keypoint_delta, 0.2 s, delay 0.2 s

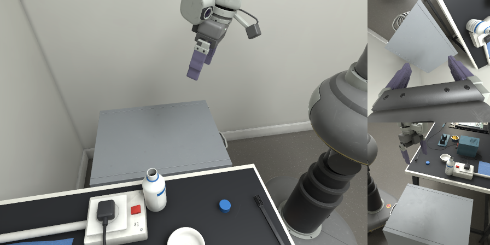R 44 287 542, -26 96 2, -37 -8 -93, 94. Camera 542, 0 67 75, 100 -1 0

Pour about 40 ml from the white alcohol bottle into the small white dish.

R508566426421480498471474485
